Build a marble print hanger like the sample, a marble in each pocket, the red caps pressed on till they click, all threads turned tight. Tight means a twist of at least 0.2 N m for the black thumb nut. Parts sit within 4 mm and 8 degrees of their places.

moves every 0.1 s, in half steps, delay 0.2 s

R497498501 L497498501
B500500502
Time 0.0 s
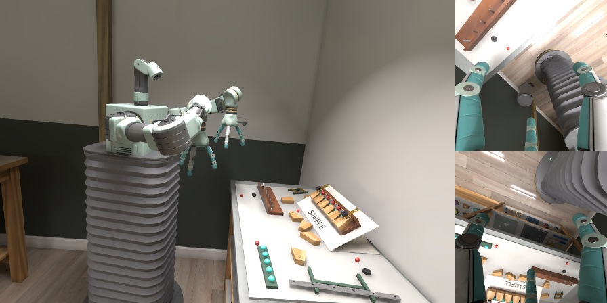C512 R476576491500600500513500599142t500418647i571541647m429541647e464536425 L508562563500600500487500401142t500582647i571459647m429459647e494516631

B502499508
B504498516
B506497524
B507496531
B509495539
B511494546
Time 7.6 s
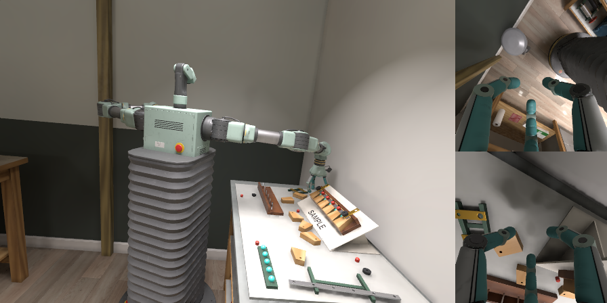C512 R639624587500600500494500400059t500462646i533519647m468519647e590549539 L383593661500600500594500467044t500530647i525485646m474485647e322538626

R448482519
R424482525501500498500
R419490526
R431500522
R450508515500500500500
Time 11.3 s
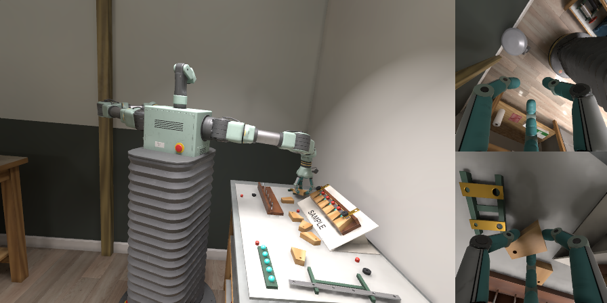C512 R621628595500600500498500400041t500470646i524514646m475514646e590549533 L384593661500600500594500467044t500530647i525485646m474485647e322538626

R358462554499426502500
R355466554501426503500e502488537
R366470549501430503500e502486542
R382476543501440503500i482491492m518487491
R410488532499456502500
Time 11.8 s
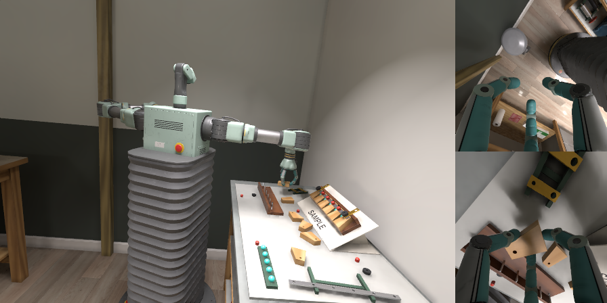C512 R594621605500600500545500411041t500470646i524514646m475514646e590546537 L383593661500600500594500467044t500530647i525485646m474485647e322538626

R439500520500472500500
R467506510
R484508502
hold
R498500499
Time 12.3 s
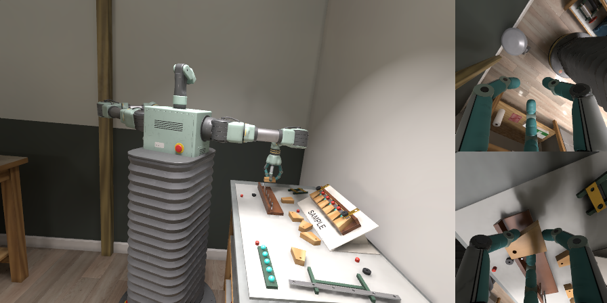C512 R579619611500600500566500425041t500470646i524514646m475514646e590546542 L383593661500600500594500467044t500530647i525485646m474485647e322539626

hold
hold
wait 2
R500498496
hold
hold
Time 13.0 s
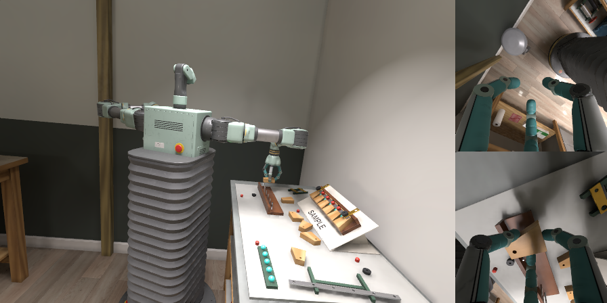C512 R579620611499600500567500425041t500470646i524514646m475514646e590546543 L383593661500600500594500467044t500530647i525485646m474485647e322539626

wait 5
R497496501500498500500
R493496500
R487496501502498501500
R486498500502498501500
R486500500
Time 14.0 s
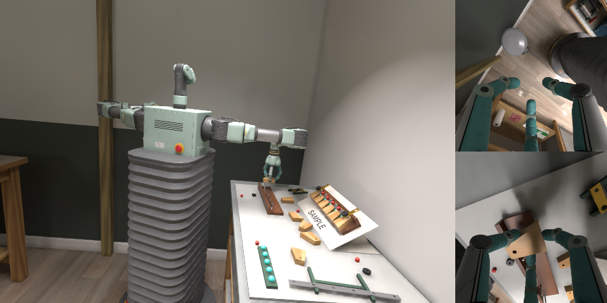C512 R578620611499600500567500426041t500470646i524514646m475514646e590546543 L383593661500600500594500467044t500530647i525485646m474485647e322539626

R491504499
R496508500
R499512497
R499514497
R499514497
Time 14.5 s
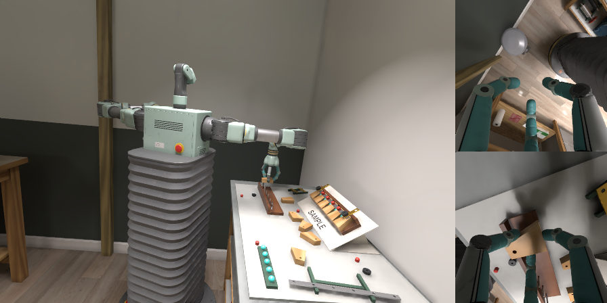C512 R576621611499600500568501427041t500470646i524514646m475514646e590547543 L383593661500600500594500467044t500530647i525485646m474485647e322539626

R499512497
R499512497
R498512499
R498512499
R498512499
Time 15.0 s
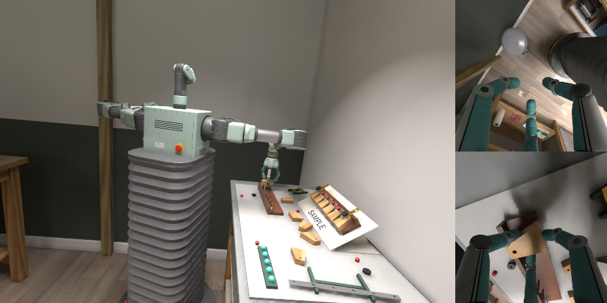C512 R576624611499600500568501426041t500470646i524514646m475514646e590548543 L383593661500600500594500467044t500530647i525485646m474485647e322539626

R499512497t500516494i483490493m518486491
R499512497
R499512497
R498512499
R498512499
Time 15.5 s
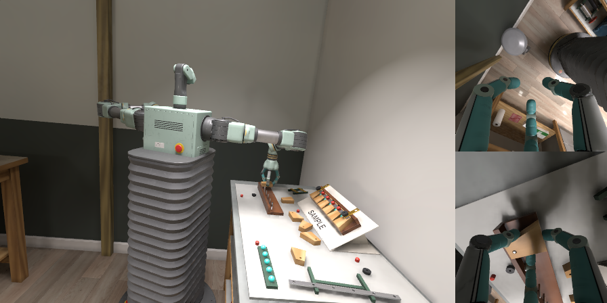C512 R576628611499600500568501426041t500470646i524514646m475514646e590549544 L383593661500600500594500467044t500530647i525485646m474485647e322539626

R498512499
R499512497t500514495i486492494m516489493
R501508498t500506498i494496498m507495498
Rt500499500i501500500m499500500
Rt500498500i502501500m499501500
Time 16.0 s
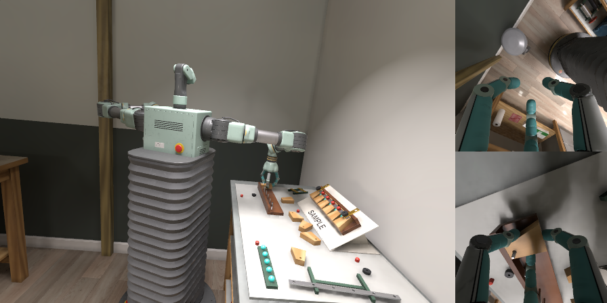C512 R576630611499600500568501426041t500470646i524514646m475514646e590550545 L383593661500600500594500467044t500530647i525485646m474485647e322539626

Rt500498500i502501500m498501500
hold
hold
hold
R499458497
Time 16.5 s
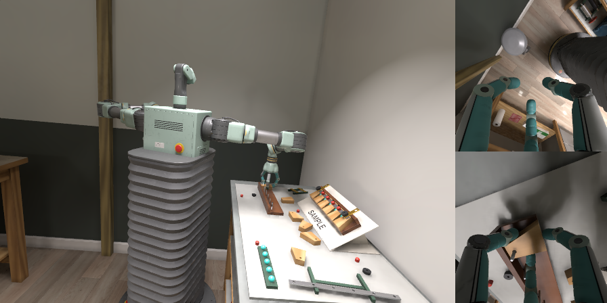C512 R577631611499600500568501426047t500467646i527515646m472515646e590551545 L383593661500600500594500467044t500530647i525485646m474485647e322539626

R505424489
R531420451500496500500
R559444405500494500500t500497500i505503500m496503500
R582474370500492500500t500496500
R590490358500492500500m496503500
R587500366498494499500t500498500i503502500
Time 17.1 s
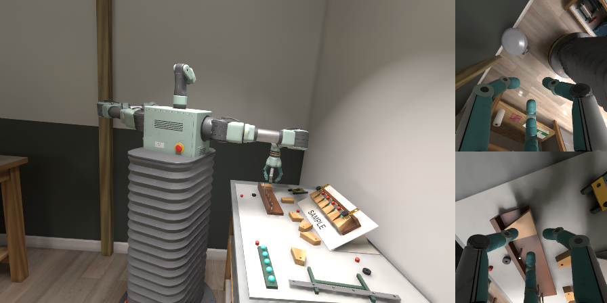C512 R583620602499600500569501428051t500466646i529516646m471516646e590546530 L383594661500600500594500467044t500530647i525485646m474485647e322539626

R576506382498494499500
R556516413
R538524441
R519522467
hold
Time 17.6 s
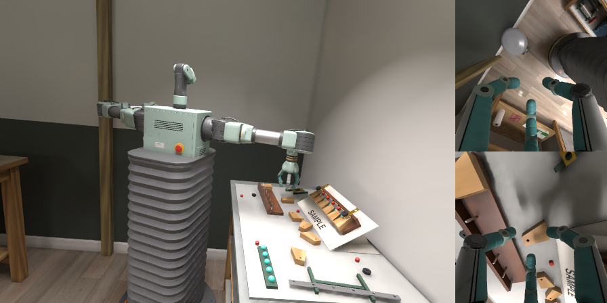C512 R598621579499600500572501431058t500463646i532519646m468518647e587545511 L383593661500600500594500467044t500530647i525485646m474485647e322538626

R502504494
hold
hold
hold
R498526499501498498500
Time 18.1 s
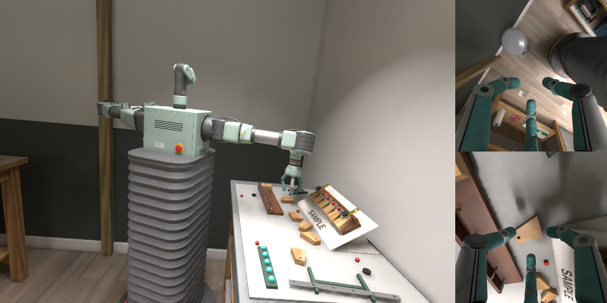C512 R601624575499600500573500431058t500463646i533519646m468518647e586545509 L383593661500600500594500467044t500530647i525485646m474485647e322539626

R498552499
R498564496499500497500
R497554498t500503500i497498500m504498500
R497532498t500504500
Ri496498500m504498500
Rt500504500i497498500m504498500
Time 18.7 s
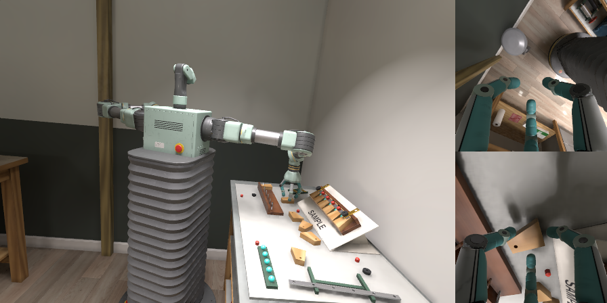C512 R601633575500600500573499431057t500464646i532519646m468518647e587546512 L383593661500600500594500467044t500530647i525485646m474485647e322539626

Rt500504500i497498500m504498500
R498498499i497498500m504498500
Rt500499500i497498500m504497500
Ri497498501m499500500
Rt500501500i500501500m501499499
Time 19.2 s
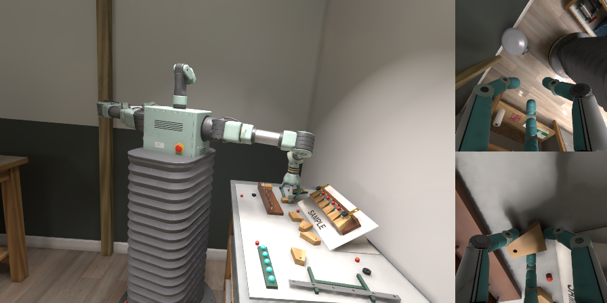C512 R600635575501600500573499431046t500469646i527516646m474516647e587546512 L383593661500600500594500467044t500530647i525485646m474485647e322539626

Rt500508498i493496497m509495496
Rt500514496i485492493m517490493
Rt500517494i480488491m521487490
R499496497i481489492
R499488497i482490492m519487491
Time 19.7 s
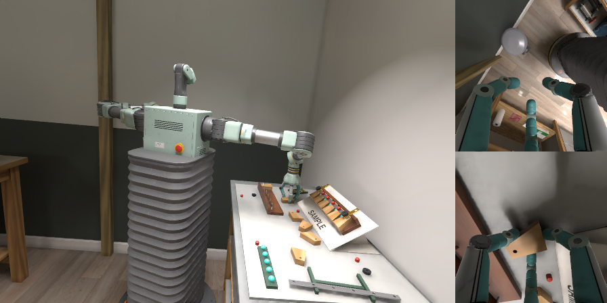C512 R601635575501600500573499431042t500470646i525514645m476515646e587547512 L383593661500600500594500467044t500530647i525485646m474485647e322539626

R499476497
R498464499
R498460499
R498468499
hold
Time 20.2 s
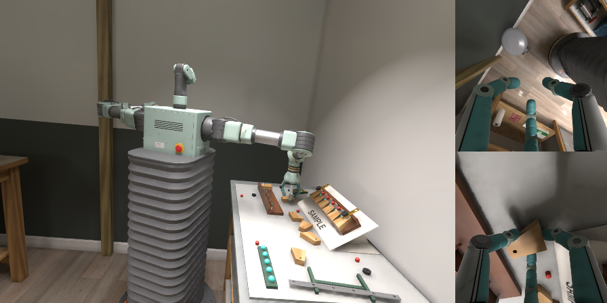C512 R601633575501600500573499431041t500470646i524514645m476515646e587546511 L383593661500600500594500467044t500530647i525485646m474485647e322539626

hold
hold
R498498499
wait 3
R497498498
hold
hold
